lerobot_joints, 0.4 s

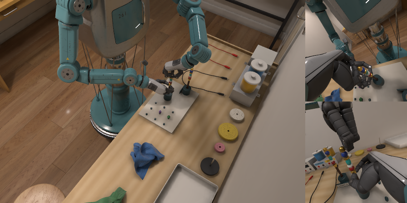R joints 10 28 -44 103 4 -23 93, 441 -26 107, 19 84 -50, 98 -22 0, 1, tips 19 34 107, 19 54 108, 6 45 62. L joints 79 -5 -86 42 113 -89 -102, 443 -42 186, 0 0 -100, 83 56 0, 0, tips 18 -40 106, 20 -50 107, 7 -45 63. Torso joints 400. Base. Camera 891 -759 1133, -36 47 -81, 75 66 5
{"right_j1.pos": 10.3, "right_j2.pos": 27.6, "right_j3.pos": -44.1, "right_j4.pos": 102.9, "right_j5.pos": 4.1, "right_j6.pos": -22.9, "right_j7.pos": 92.7, "right_grip.pos": 1, "right_thumb_x.pos": 19.1, "right_thumb_y.pos": 33.8, "right_thumb_z.pos": 107.1, "right_index_x.pos": 19.2, "right_index_y.pos": 54.0, "right_index_z.pos": 107.9, "right_middle_x.pos": 6.0, "right_middle_y.pos": 45.3, "right_middle_z.pos": 62.3, "left_j1.pos": 78.8, "left_j2.pos": -4.7, "left_j3.pos": -86.4, "left_j4.pos": 42.1, "left_j5.pos": 113.1, "left_j6.pos": -89.1, "left_j7.pos": -101.5, "left_grip.pos": 0, "left_thumb_x.pos": 17.8, "left_thumb_y.pos": -40.2, "left_thumb_z.pos": 106.0, "left_index_x.pos": 19.7, "left_index_y.pos": -49.9, "left_index_z.pos": 107.1, "left_middle_x.pos": 6.7, "left_middle_y.pos": -44.7, "left_middle_z.pos": 62.8, "t1.pos": 400.2, "forward.pos": 0.0, "left.pos": 0.0, "turn_left.pos": 0.0}

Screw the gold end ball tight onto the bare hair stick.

{"right_j1.pos": 10.4, "right_j2.pos": 27.8, "right_j3.pos": -44.2, "right_j4.pos": 102.9, "right_j5.pos": 4.4, "right_j6.pos": -23.1, "right_j7.pos": 92.7, "right_grip.pos": 1, "right_thumb_x.pos": 20.3, "right_thumb_y.pos": 49.8, "right_thumb_z.pos": 99.2, "right_index_x.pos": 21.9, "right_index_y.pos": 40.1, "right_index_z.pos": 97.7, "right_middle_x.pos": 6.0, "right_middle_y.pos": 45.3, "right_middle_z.pos": 62.2, "left_j1.pos": 80.1, "left_j2.pos": -0.3, "left_j3.pos": -85.8, "left_j4.pos": 50.3, "left_j5.pos": 114.1, "left_j6.pos": -85.6, "left_j7.pos": -93.1, "left_grip.pos": 0, "left_thumb_x.pos": 17.8, "left_thumb_y.pos": -33.0, "left_thumb_z.pos": 106.6, "left_index_x.pos": 18.6, "left_index_y.pos": -60.2, "left_index_z.pos": 107.2, "left_middle_x.pos": 6.7, "left_middle_y.pos": -43.7, "left_middle_z.pos": 69.8, "t1.pos": 400.2, "forward.pos": 0.0, "left.pos": 0.0, "turn_left.pos": 0.0}
